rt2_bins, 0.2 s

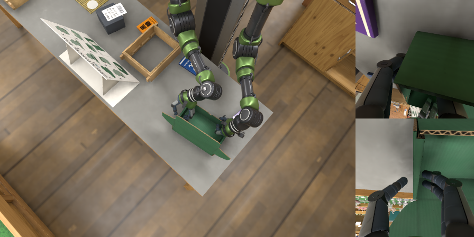R 513 149 63, 42 0 -91, -9 100 -4, 30, tips 0 -24 145, 12 23 147, -12 23 147. L 436 331 19, -19 -37 -91, 98 -4 -19, 0, tips 0 5 143, 12 -8 146, -12 -10 144. Base. Camera 837 281 1167, -26 -12 -96, -54 84 5

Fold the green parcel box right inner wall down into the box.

0 131 126 142 120 150 161 195 128 128 128 128 128 128 128 128 128 128 128 128 128 128 128 255 128 128 128 128 128 128 128 128 128 128 128 128
